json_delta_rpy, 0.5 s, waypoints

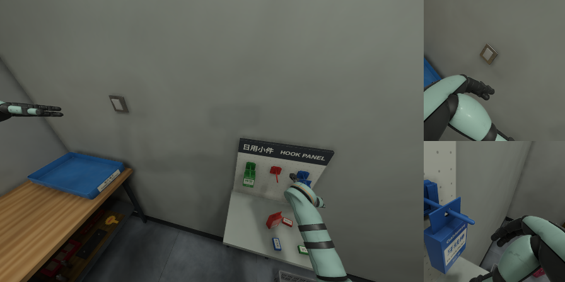R 532 -274 190, 52 2 -86, 2 -100 -1, 60, tips 13 3 105, 18 76 105, 3 76 105. L 279 466 625, 67 -70 -26, -63 -72 30, 81, tips 13 10 103, 18 -89 104, 3 -89 105. Base. Camera 82 25 751, 80 21 -57, 26 -97 0

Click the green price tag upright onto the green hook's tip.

{"right": {"position": {"x": -122.4, "y": -25.9, "z": -133.3}, "rotation": {"roll": -1.0, "pitch": 11.1, "yaw": 4.2}, "thumb": {"thumb_x": -0.1, "thumb_y": -0.3, "thumb_z": 0.0}, "index": {"index_x": 0.0, "index_y": -0.3, "index_z": 0.0}, "middle": {"middle_x": 0.0, "middle_y": -0.3, "middle_z": 0.0}}, "left": {"position": {"x": -0.7, "y": 0.1, "z": -0.1}}}
